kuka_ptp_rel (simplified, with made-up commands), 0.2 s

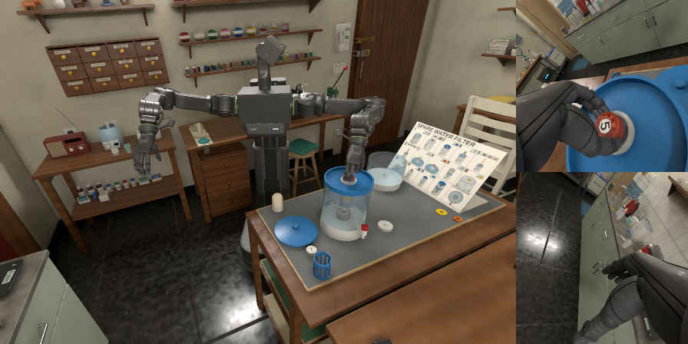R joints 124 57 -117 84 -89 60 -153, 611 -354 1133, 1 0 -100, 100 0 1, 81, tips 13 -10 103, 18 89 104, 3 90 105, -11 90 102, -24 88 86. L joints 66 84 -60 113 82 -60 17, 491 362 1029, -1 -3 -100, -97 24 0, 35, tips 14 -14 105, 20 -61 105, 6 -62 105, -9 -36 47, -18 -35 43. Torso joints 722. Base. Camera 1363 163 1570, -84 -15 -52, -13 99 -7

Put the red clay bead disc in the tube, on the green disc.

L: PTP_REL {A1 0.09, A2 -0.02, A3 0.10, A4 -0.08, A5 0.12, A6 -0.16, A7 -0.09}
L: GRIP(21.6)
L: SET_thumb({thumb_x -2.2, thumb_y 14.1, thumb_z 2.1})
L: SET_index({index_x 0.9, index_y -5.9, index_z 1.1})
L: SET_middle({middle_x 0.3, middle_y -6.1, middle_z 1.9})
